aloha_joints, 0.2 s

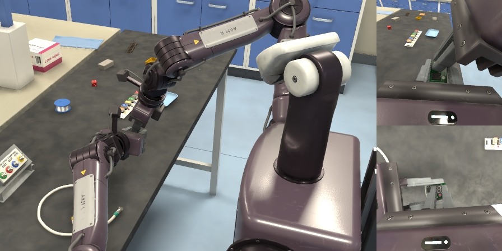R joints -14 131 19 120 -60 10 -40, 491 -350 117, 39 -15 -91, 0 -99 16, 11. L joints 70 -6 -73 67 -34 7 -120, 490 -348 103, 1 -95 -32, -100 -1 -1, 34. Torso joints 607. Camera 65 620 801, 23 -81 -54, -95 -30 3
[1.230, -0.104, -1.270, 1.164, -0.596, 0.122, -2.100, 0.31, -0.243, 2.279, 0.332, 2.102, -1.044, 0.169, -0.690, 0.10, 0.607]

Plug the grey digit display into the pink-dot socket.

[1.230, -0.100, -1.264, 1.172, -0.592, 0.126, -2.100, 0.20, -0.237, 2.286, 0.334, 2.099, -1.052, 0.183, -0.692, 0.00, 0.607]
